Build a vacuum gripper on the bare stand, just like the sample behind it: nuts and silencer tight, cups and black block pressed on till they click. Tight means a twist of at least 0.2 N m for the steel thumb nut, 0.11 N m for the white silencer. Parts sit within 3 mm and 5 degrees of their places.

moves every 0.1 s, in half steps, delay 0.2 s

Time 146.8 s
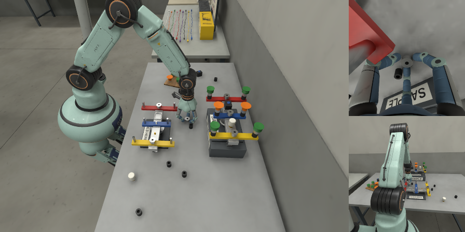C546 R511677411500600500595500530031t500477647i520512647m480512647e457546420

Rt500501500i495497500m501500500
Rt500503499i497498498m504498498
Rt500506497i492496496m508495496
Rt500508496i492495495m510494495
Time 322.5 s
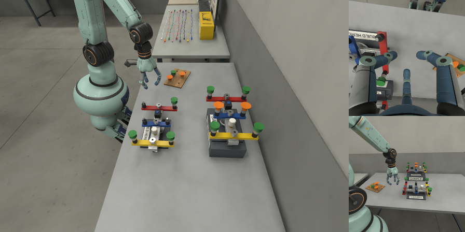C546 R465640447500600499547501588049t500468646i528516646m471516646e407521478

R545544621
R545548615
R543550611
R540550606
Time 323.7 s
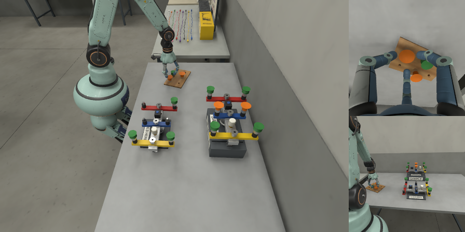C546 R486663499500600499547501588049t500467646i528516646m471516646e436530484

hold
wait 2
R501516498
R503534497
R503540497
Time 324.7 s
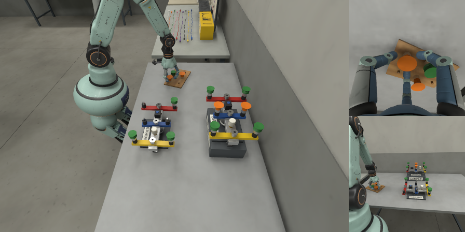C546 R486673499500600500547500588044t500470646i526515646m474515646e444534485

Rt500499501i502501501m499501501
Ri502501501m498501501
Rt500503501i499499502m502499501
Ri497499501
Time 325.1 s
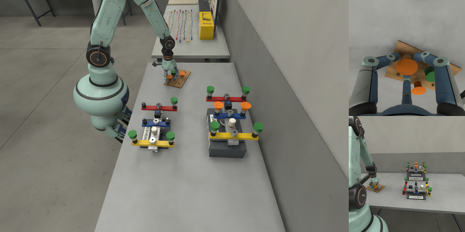C546 R486674499500600500547500588040t500471646i524514646m476514646e445535486

Rt500505500i496498500
Rt500505500i495497500m504498500
Rt500505500m504498500
Rt500505500i496497500m504498500
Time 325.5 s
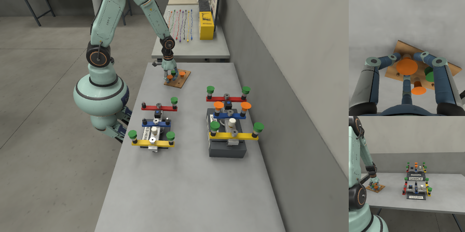C546 R486674499500600500547500588030t500477647i521512647m480511646e445535486

Rt500505500i495497500m504498500
Rt500505500i495497500m504497500
Rt500505500i495497500m504497500
R500502500t500500499i499500499m504497500
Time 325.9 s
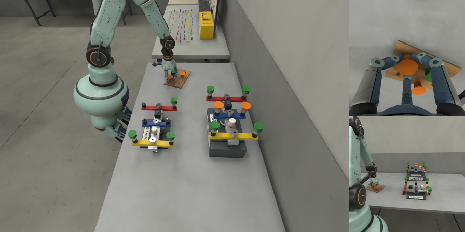C546 R486674499500600500547500588019t500483647i516509647m485509647e445535486

Rt500506497i493496496m506497497
Rt500514493i483490490m515491490
Rt500517492i480488488m519490488
Rt500515492m517490489
hold
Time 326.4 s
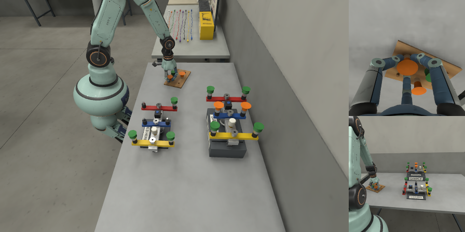C546 R486674499500600500547500588015t500485646i514508646m487508646e445535486

hold
Rt500514493
hold
hold
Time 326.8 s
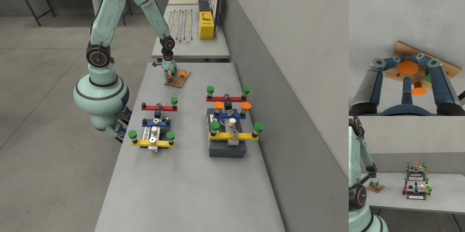C546 R486674499500600500547500588013t500486646i514508646m488507645e445535486

Rt500515493i481488488m516490490
hold
Rt500516492i480487487m517489489
hold
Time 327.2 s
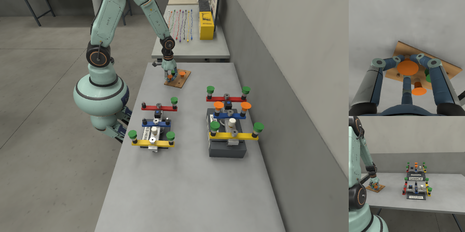C546 R486674499500600500547500588013t500486646i514508646m488507645e445535486

R498490499
R498472499
R499448486t500514493i481488489m516490490
R501426464
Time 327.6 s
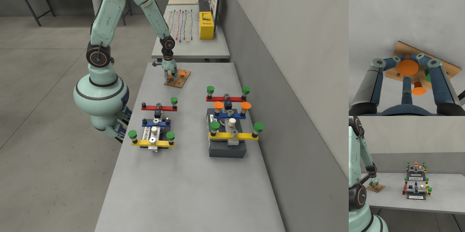C546 R486672498500600500547500588014t500486646i514508646m487507646e443534485

R501418436t500515492i480488487m518489488
R502422410499500502500t500517490i477486484m521488486
R500432393t500519489i475485482m523486484
R500442383t500520488i474485481m524486483
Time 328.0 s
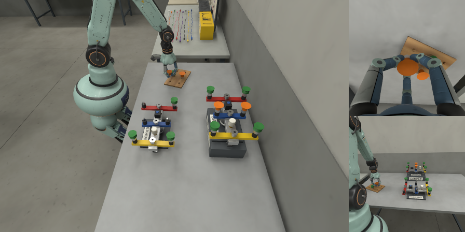C546 R486657488500600501547499588014t500485646i514508647m487508646e429526479

R501454379497500500500
R501462376
R502468372
R502472372
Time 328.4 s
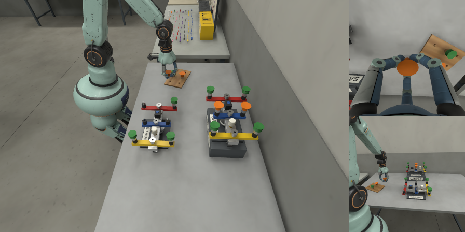C546 R486646466500600501547499588014t500486646i514508646m487508646e422524475

R502478372
R501484371
R502490369
R502494369
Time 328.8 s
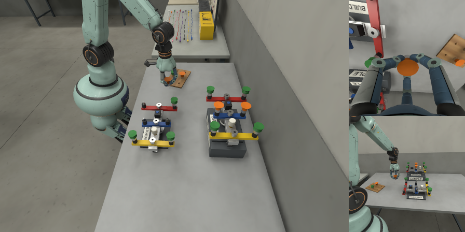C546 R486639438500600501547499588014t500486646i514508646m487508646e423525470

R501500371
R501508373
R501520389
R502530413
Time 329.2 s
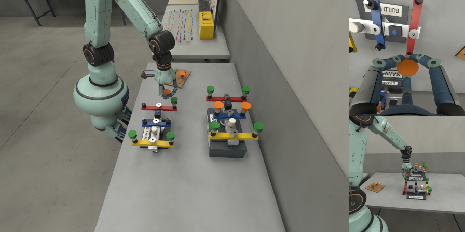C546 R486637406500600501547499588014t500486646i514508646m487508646e432531455

R502534442
R502534473
R501526493t500517491i476487484m521486485
Rt500513493i480490488m516489489
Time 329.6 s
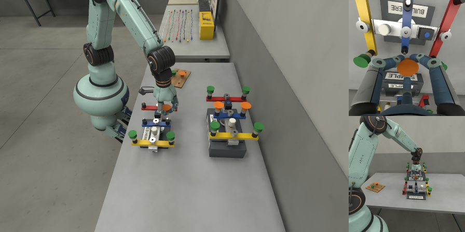C546 R486643390500600501547499588014t500486646i514508646m487508646e437536446

hold
Rm517489489
hold
hold
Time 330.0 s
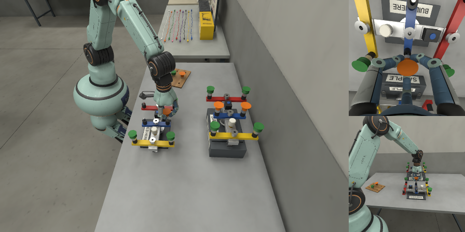C546 R486646390500600500547500588014t500485646i514508646m487508646e437537446

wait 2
R500502500
R500506503
R500508503
R499510502
R500510500
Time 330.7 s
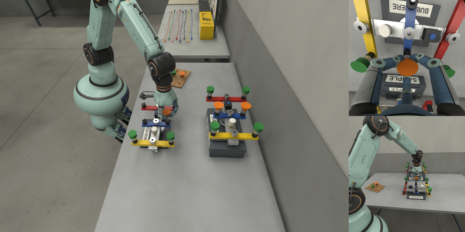C546 R486647390500600500547500588014t500485646i514508646m487508646e438537446

R500510500
R500510500
R500510500
R500510500
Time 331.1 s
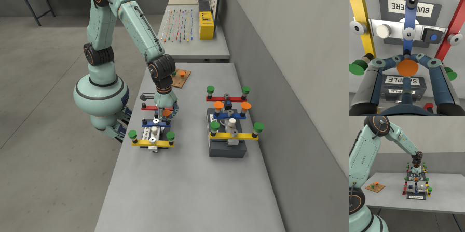C546 R486649390500600500547500588014t500485646i514508646m487508646e438537445

R500510500
R500508500
hold
hold
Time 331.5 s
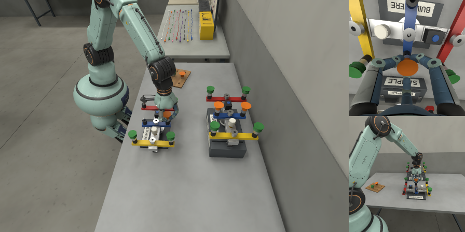C546 R486651390500600500547500588014t500485646i514508646m487507646e439538444

Rt501518490i476487483m523487484
Rt501519490i475486483m524487484
R500504500t501518491i476487484m523487485
R500508500
R500512500t501519489i475486482m524486483
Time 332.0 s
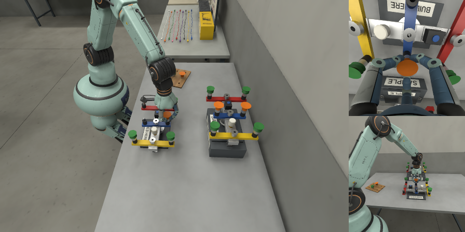C546 R486651390500600500547500588014t500485646i514508646m487507646e439538444

R500516500t501522488i472484480m527485480
R500520500t500524486i470483477m530483477
R500524500t500525485i469483476m531483476
Rt500525484i469482476
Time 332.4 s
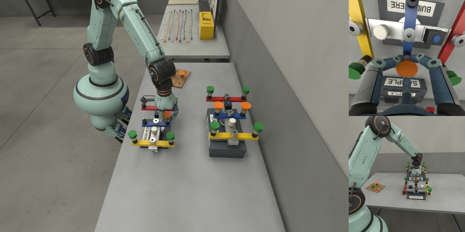C546 R486652390500600500547500588013t500486646i513507645m487507645e439539444

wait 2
R500510500t500513493i483491490m517490490
R500502500t500499500i499500500m500499500
R500500500t500498500i501501500m499501500
Rt500496500i503502500m497502500
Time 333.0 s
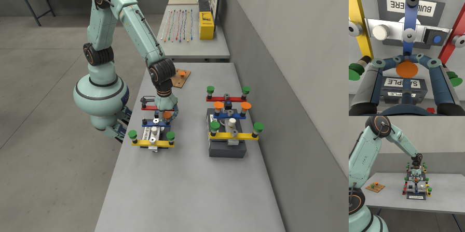C546 R486652390500600500547500588014t500486645i513507645m486507645e439539444

Rt500490500i509505500m492505500
R500500500t500482500i516509500m485509500
Rt500487501i512507501m488507501
R500498500m493504501
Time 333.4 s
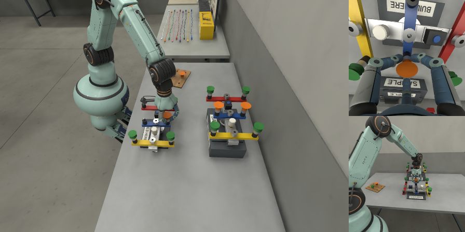C546 R486652390500600500547500588028t500477646i519511645m481511646e439539444

Ri501501501
R500496500
R500480500
R500456500
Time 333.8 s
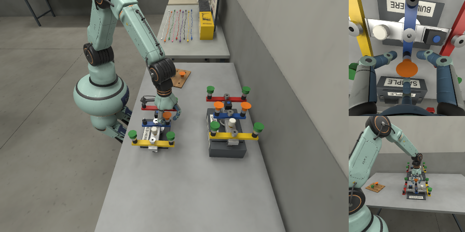C546 R486652390500600500547500588050t500467647i529516646m471516647e439539444

R500420503
R500400516i499500500m501500500
R500422560502498501500t500506499i493496498m507496498
R504456605502494501500t500503500i498499500m503499500
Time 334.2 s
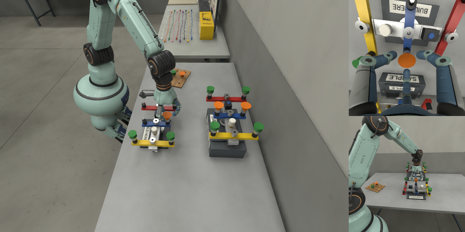C546 R486639391500600500547500588049t500467647i528516647m471516647e434533450

R508488626500494500500t500507498i491495497m509495497
R507510633502494501500t500499501i502501501m499501501
R505522632502494501500
R505528632503496500500t500497501
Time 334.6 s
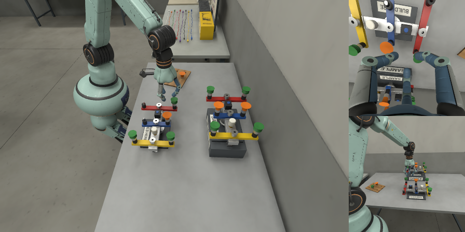C546 R487631414500600499544501590036t500473646i522513645m478513645e427527464

R505532632503496500500t500499500
R505536632503494500500
R505538629503494500500
R505540629503494500500
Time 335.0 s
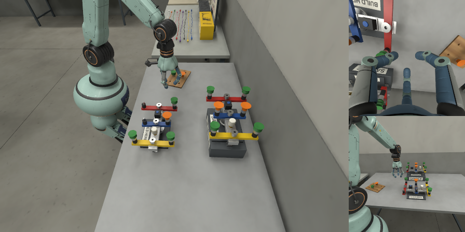C546 R488637442500600499540501592043t500470647i526515647m475515647e423524472

R507542630503494500500
R505542629
R505544629503496500500
R505546626503494500500
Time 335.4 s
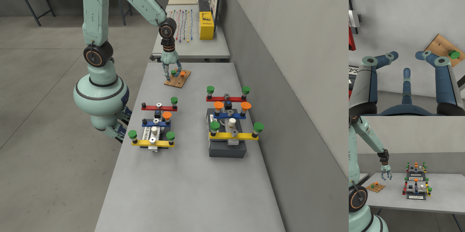C546 R490644467500600499536501593044t500470647i526515647m474515647e424525475

R506548624503494500500
R505548619503496500500
R505542600503496500500
R505536579503496500500
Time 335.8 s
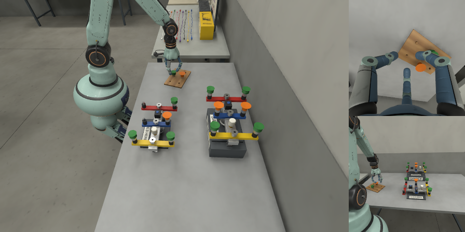C546 R491654494500600499533501594044t500470647i526515647m474515647e432528482

R502528554
R502520533
R500512516
hold
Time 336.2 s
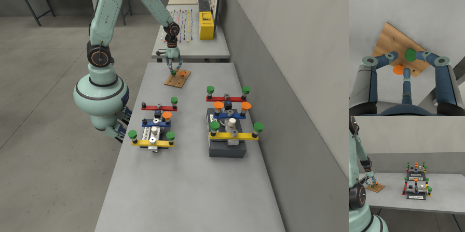C546 R492661512500600499531501595044t500470647i526515647m474515647e440532489

hold
hold
hold
hold
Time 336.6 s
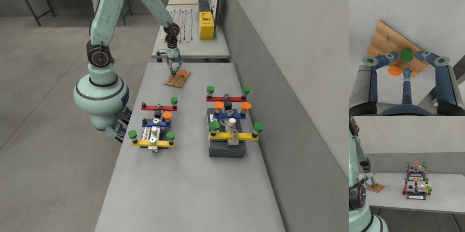C546 R492663514500600500531500595044t500470647i526515647m474515647e441533490

hold
R500522500
R501540498t500501500i499500500m501499500
R503540500t500506498i492496497m508495497
R500530500t500503500i497498500m503498500
R500516500t500508498i491494497m509495497
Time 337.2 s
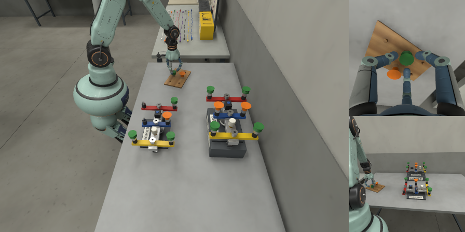C546 R492668514499600500531500595042t500470647i526515647m475515647e446536492

Rt500499501i502501501m498501501
Rt500499501i502501501
Rt500501500i498499500m502499500
Rt500511496i486492494m513492494
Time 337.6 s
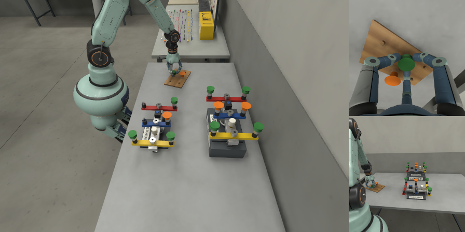C546 R492672514500600500531500595031t500476646i520511645m480511645e447537492

Rt500519492i477487488m523487488
Rt500502499i498499499m502499499
Rt500509496i489494495m511494495
Rt500517492i480488489m520489489
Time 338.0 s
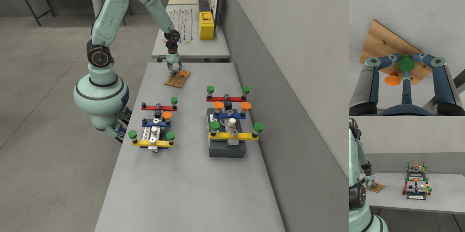C546 R492672514500600500531500595027t500477646i518510645m482510645e447537492

Rt500519491i477486486m523487486
hold
R500500500i479487487m522488487
hold
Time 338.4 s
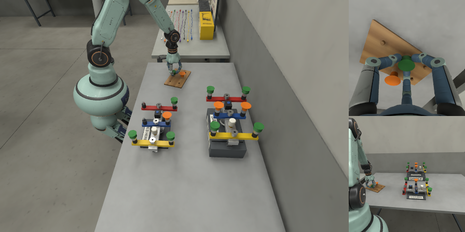C546 R492672514500600500531500595024t500479645i517510645m483509644e447537492

hold
hold
R498484499
R496464492
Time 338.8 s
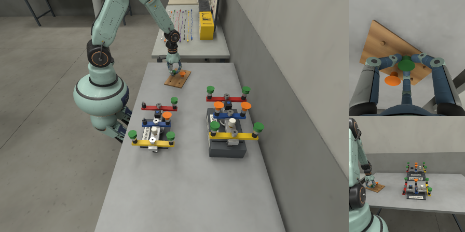C546 R492672514500600500531500595024t500479645i517510645m483509644e447537492

R489446470
R478434442500502500500
R466436415500504500500
R459446399500506500500
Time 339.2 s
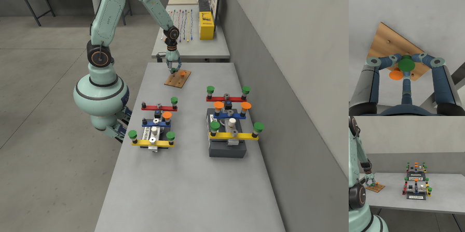C546 R491664511500600500531500595025t500478645i517510645m483510645e441533489

R457458392499506502500i479486486m523488486
R457466386497506500500
R455470382497506500500
R452474382499506502500
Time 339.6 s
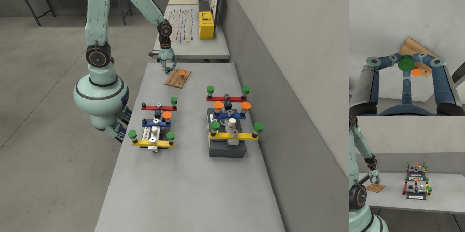C546 R483652490501600501534499594026t500478645i518510645m482510645e425525479

R452478382497506503500
R455482382496506502500
R456484381497506500500
R453488381496506502500
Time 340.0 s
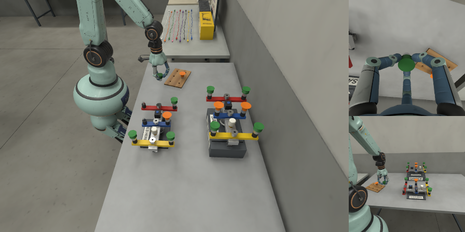C546 R472646465500600501538499592026t500478645i518510645m482510645e412521476

R455490385496506502500
R458492390496506502500
R464496405497506503500
R470502423
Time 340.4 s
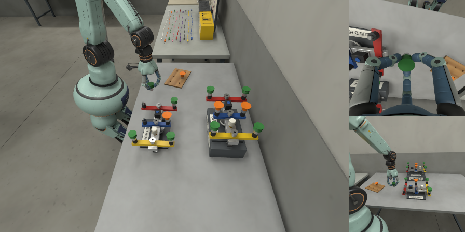C546 R461643436501600501543499590026t500478645i518510645m482510645e411521476

R481506445497504500500
R487508466
R494504482
hold
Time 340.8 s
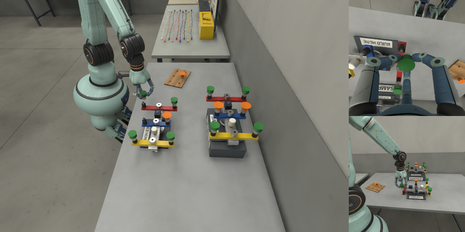C546 R456643423501600501546499589026t500478645i518510645m482510645e414522472

hold
R500500500499500502500
hold
hold
